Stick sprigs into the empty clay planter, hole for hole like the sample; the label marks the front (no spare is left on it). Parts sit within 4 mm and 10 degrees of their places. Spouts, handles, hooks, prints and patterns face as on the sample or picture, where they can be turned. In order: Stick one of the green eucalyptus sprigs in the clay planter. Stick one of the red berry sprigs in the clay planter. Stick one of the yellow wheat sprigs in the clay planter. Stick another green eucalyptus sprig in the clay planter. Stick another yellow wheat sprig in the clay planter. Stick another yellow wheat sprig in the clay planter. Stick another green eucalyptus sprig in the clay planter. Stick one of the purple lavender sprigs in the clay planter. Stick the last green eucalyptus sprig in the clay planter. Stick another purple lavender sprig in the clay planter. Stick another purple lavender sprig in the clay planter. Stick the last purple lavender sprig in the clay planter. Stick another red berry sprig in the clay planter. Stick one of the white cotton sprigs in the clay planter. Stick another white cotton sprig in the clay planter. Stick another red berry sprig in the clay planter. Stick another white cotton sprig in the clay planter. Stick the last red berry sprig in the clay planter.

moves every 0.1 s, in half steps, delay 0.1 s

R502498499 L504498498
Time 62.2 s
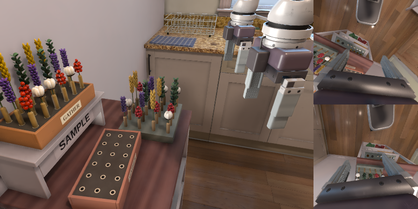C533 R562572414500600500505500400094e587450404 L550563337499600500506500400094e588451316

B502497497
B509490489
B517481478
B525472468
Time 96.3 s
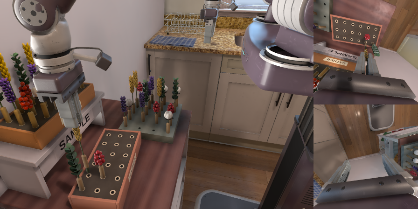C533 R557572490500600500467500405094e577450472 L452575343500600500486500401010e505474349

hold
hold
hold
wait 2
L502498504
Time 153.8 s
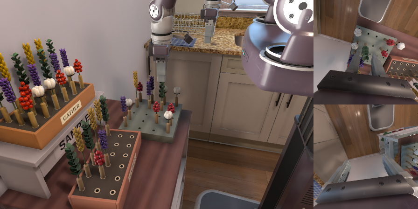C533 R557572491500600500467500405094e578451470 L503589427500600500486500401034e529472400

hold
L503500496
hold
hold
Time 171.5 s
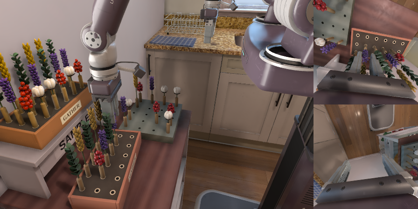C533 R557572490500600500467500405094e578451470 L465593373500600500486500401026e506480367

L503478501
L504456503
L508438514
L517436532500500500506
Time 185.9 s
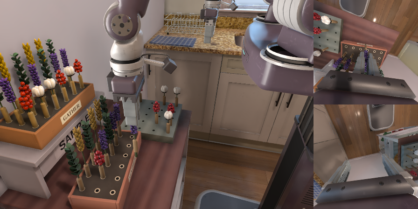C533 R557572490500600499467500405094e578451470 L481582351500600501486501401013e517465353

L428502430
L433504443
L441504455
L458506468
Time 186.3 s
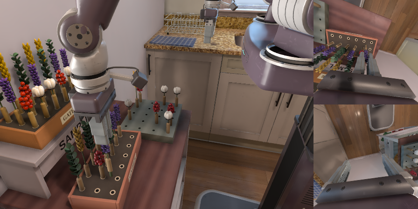C533 R557572490500600499467500405094e578451470 L467582337501600501486501401013e511472345

L474508482
L489508492
L497506499
L500504500
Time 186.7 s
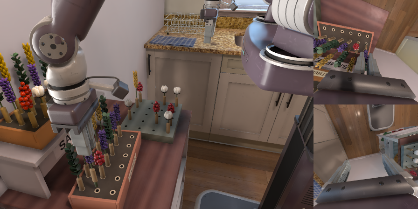C533 R557572490500600500467500405094e578451470 L460584332500600500486500401013e507477342

L502502499
hold
L503500501
hold
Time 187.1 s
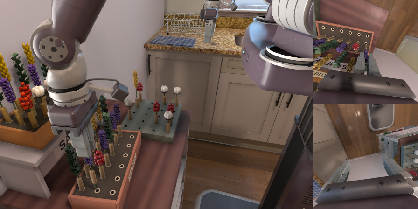C533 R557572490500600500467500405094e578451470 L460585332500600500486500401013e507478342

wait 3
L504500498
L504502498
L504510498
L504516498
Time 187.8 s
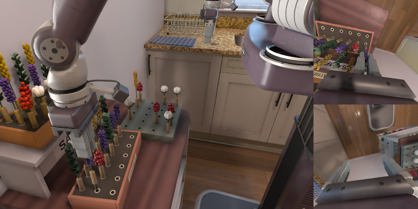C533 R557572490500600500467500405094e578451470 L460586332500600500486500401013e507478342

L502520499
L503522501
L503520501
L503516501
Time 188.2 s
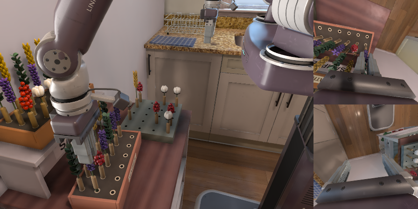C533 R557572490500600500467500405094e578451470 L460590331500600500486500401013e505481342

L503508501
L503504501
hold
hold
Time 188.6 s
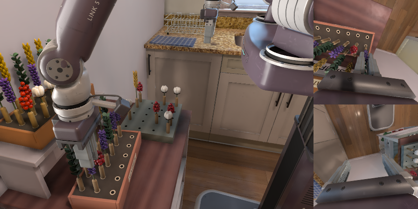C533 R557572490500600500467500405094e578451470 L460593332500600500486500401013e504483342

hold
L502500499500500500519
hold
hold
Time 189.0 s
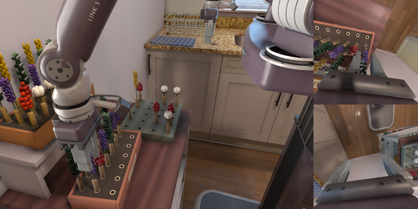C533 R557572490500600500467500405094e578451470 L460593332500600500486500401032e504483342

hold
hold
hold
L503498501
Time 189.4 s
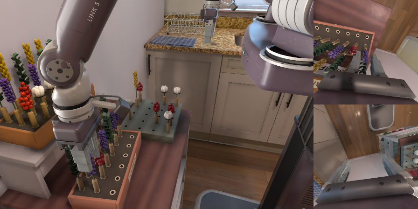C533 R557572490500600500467500405094e578451470 L460593331500600500486500401032e504483342

hold
L504498503
hold
hold
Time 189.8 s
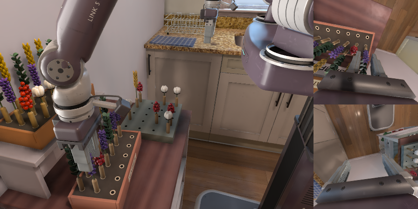C533 R557572490500600500467500405094e578451470 L460593332500600500486500401032e504483342

hold
hold
hold
hold
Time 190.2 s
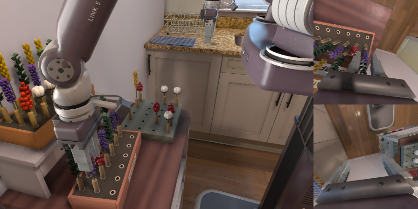C533 R557572490500600500467500405094e578451470 L460593332500600500486500401032e504483342

hold
hold
L503478501
L506458506
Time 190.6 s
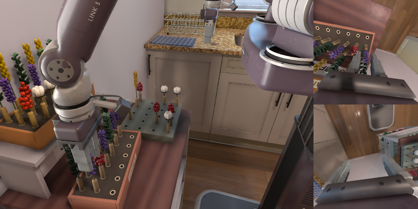C533 R557572490500600500467500405094e578451470 L460593332500600500486500401032e504483342

L514438522
L523432542500500500506
L534456566
L543488584
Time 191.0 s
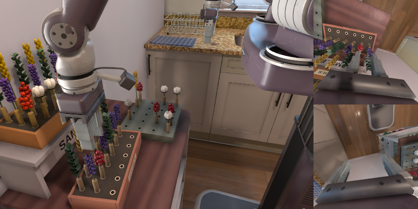C533 R557572490500600500467500405094e578451470 L463580338499600500486499401038e509473345

L547506591
L547514591
L549516590
L549516590
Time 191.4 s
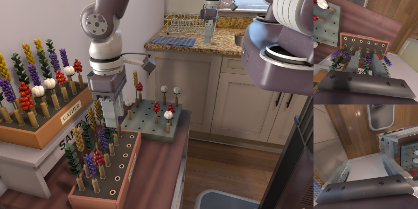C533 R557572490500600500467500405094e578451470 L473582358499600499486499401038e513468356

L548516592
L548516592
L547518591
L547518591
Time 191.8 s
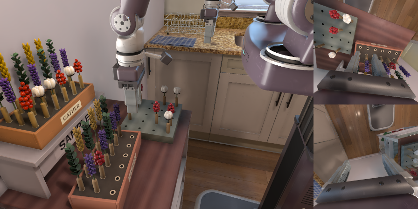C533 R557572490500600500467500405094e578451470 L483586378500600499486499401038e516468368

L547518591
L545518587
L542520577
L535518565
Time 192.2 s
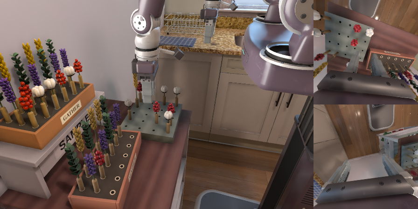C533 R557572491500600500467500405094e578451470 L493590397500600499486499401038e519470382

L524516544
L513514525
L508514511
L504512503
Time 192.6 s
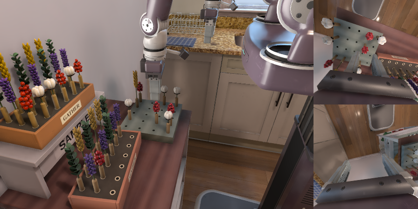C533 R557572491500600499467500405094e578451470 L497594406500600500486500401038e521473389

hold
L502502499
L502500499
hold
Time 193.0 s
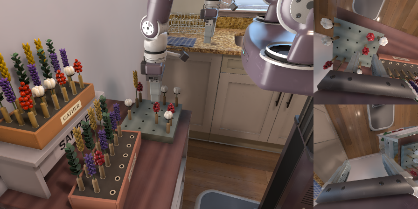C533 R557572491500600499467500405094e578451470 L497595406500600500486500401038e521474390

hold
hold
hold
L502500495
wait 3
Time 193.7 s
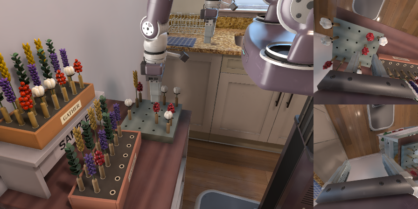C533 R557572491500600499467500405094e578451470 L497596406500600500486500401038e520474390

L502508499
L502520499
L504530498
L501534497
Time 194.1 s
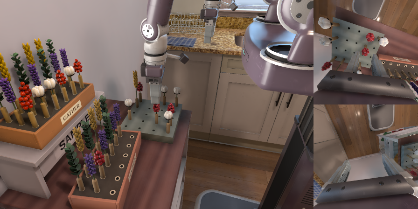C533 R557572490500600499467500405094e578451470 L497598406500600500486500401038e520476391

L501530497
L502520499
L502512499
hold
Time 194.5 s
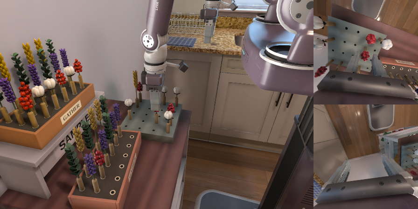C533 R557572491500600499467500405094e578451470 L497604406500600500486500401038e517482392

hold
L501500497500500500480
hold
L502498499
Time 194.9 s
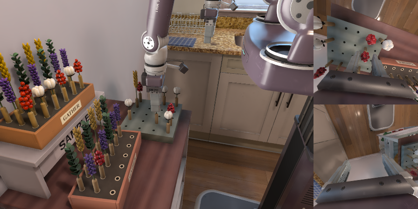C533 R557572491500600499467500405094e578451470 L497605405500600500486500401035e517482392

hold
L502498499500500500496
hold
hold
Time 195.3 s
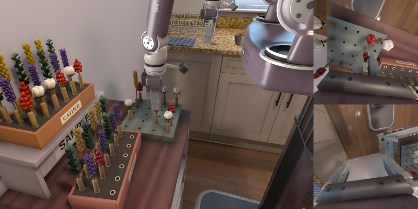C533 R557572491500600499467500405094e578451470 L497605406500600500486500401018e517482392

hold
L502486499
L502472499
L502456499
L498444492
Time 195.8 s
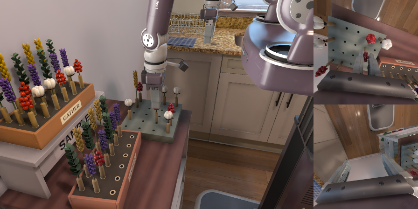C533 R557572491500600499467500405094e578451470 L497601406500600500486500401017e519478391

L488452461
L477468428
L470482407
L466492400
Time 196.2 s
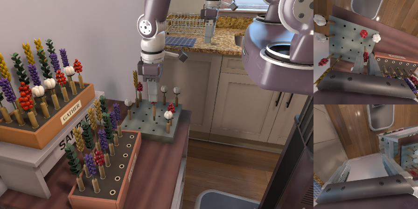C533 R557572491500600499467499405094e578451470 L494592395500600500486500401017e518471381

L464496397
L464496397
L467494397
L467494397
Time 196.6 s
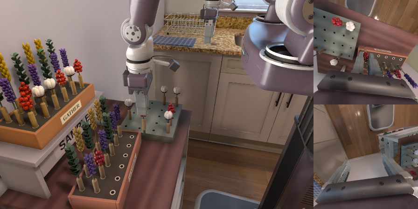C533 R557572490500600499467500405094e578451470 L486592376500600501486501401017e515471369

L464496397
L464496397
L467498402
L479498436
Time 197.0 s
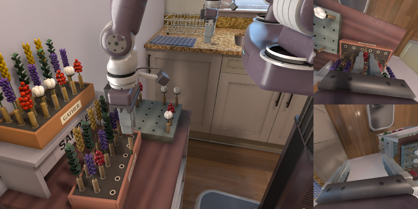C533 R557572490500600499467500405094e578451470 L478590354500600501486501401017e512472355

L495498478498500501500
hold
hold
L503498501500500500500
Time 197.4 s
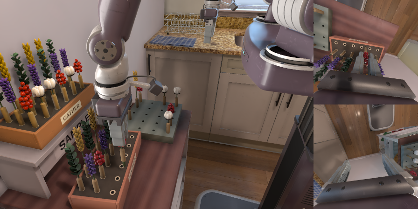C533 R557572490500600500467500405094e578451470 L476590346500600500486500401017e511473350

hold
hold
L499492489
L493486479
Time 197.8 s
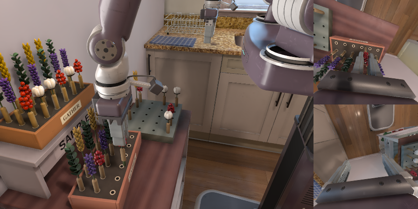C533 R557572490500600500467500405094e578451470 L476590346500600500486500401017e511473350

L487490459
L481500444
L480506443
L485510451
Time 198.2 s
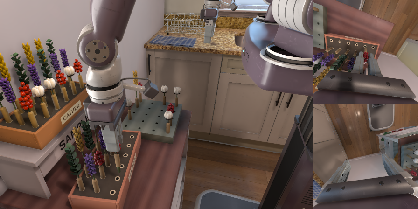C533 R557572490500600499467500405094e578451470 L472589338500600500486500401017e511474345

L492512468
L497512486
L500510496
L502508499
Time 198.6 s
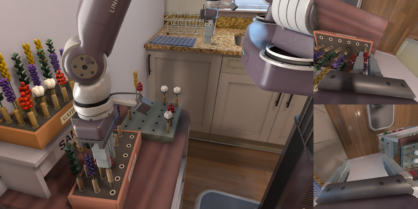C533 R557572490500600500467500405094e578451470 L469592330500600500486500401017e509478340

L502504499
L502502499
hold
hold
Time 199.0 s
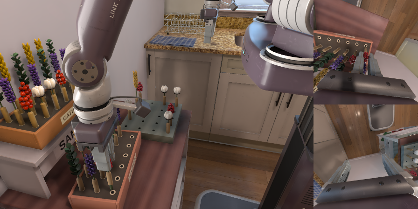C533 R557572490500600500467500405094e578451470 L469593330500600500486500401017e508479340

L503498501
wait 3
L503498501
L504498503
hold
hold
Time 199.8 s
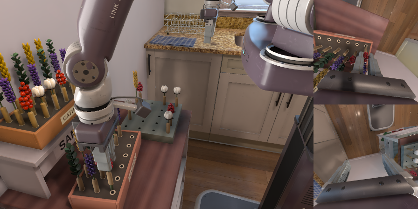C533 R557572490500600500467500405094e578451470 L470593330500600500486500401017e508479340

hold
L502498499
L504502498
L504508498
L502516499
L502520499
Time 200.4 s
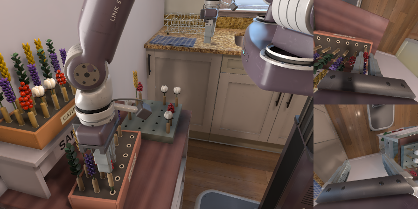C533 R557572490500600500467500405094e578451470 L470595330500600500486500401017e508480340

L503522501
L503520501
L503516501
L503508501
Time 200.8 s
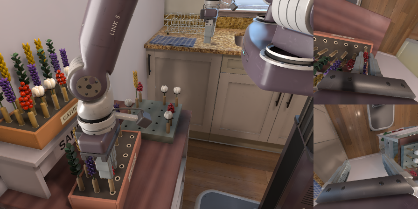C533 R557572490500600500467500405094e578451470 L470600330500600500486500401017e506483340

L503502501
L503500501
hold
hold
L502498499500500500519
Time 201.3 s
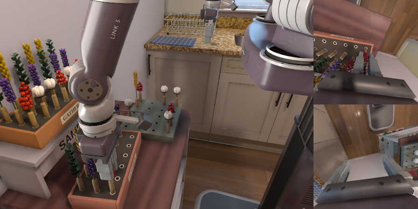C533 R557572490500600500467500405094e578451470 L470601330500600500486500401017e506485340

hold
hold
hold
hold
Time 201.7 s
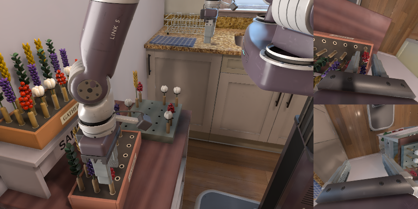C533 R557572490500600500467500405094e578451470 L470601330500600500486500401036e506485339

hold
hold
hold
hold
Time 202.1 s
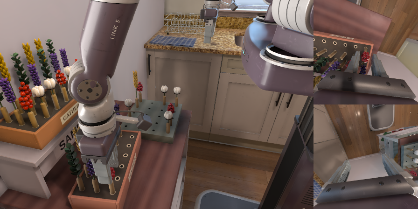C533 R557572490500600500467500405094e578451470 L470601330500600500486500401036e506485339

hold
L501478502
L506458506
L513438520
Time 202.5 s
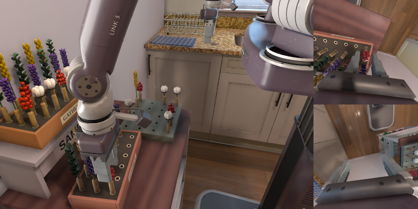C533 R557572490500600500467500405094e578451470 L470598330500600500486500401036e506483340

L525434538
L541458562
L551488581
L555502588
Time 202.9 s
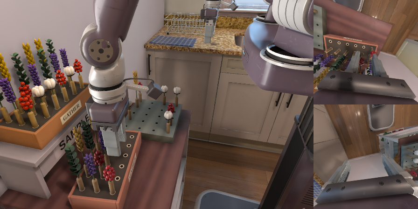C533 R557572490500600500467500405094e578451470 L476588341500600500486500401036e512472345

L555504588
L555506588
L558506589
L559506588
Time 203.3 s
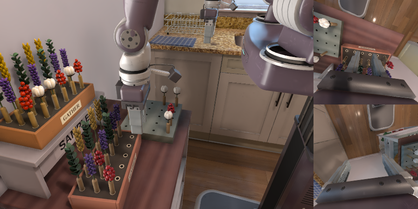C533 R557572490500600500467500405094e578451470 L488589360500600499486499401036e516469357

L558506589500500500500
L556508590
L554510587
L548514576
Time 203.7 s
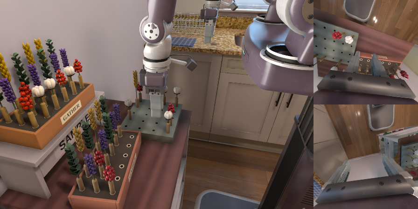C533 R557572490500600500467500405094e578451470 L499591380499600499486499401036e520468371

L541518562
L529520541
L518520520
L508516507
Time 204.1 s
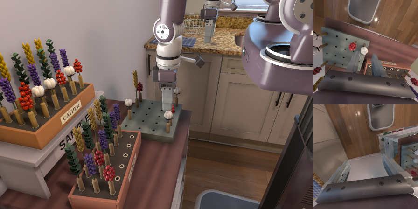C533 R557572491500600499467500405094e578451470 L507596392500600499486499401036e523471383

L503512501
L502506499
L502502499
hold
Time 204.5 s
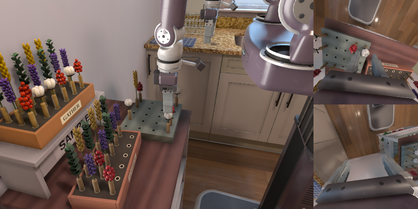C533 R557572490500600499467500405094e578451470 L507597392500600500486500401036e522472384

hold
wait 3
L503500496
hold
hold
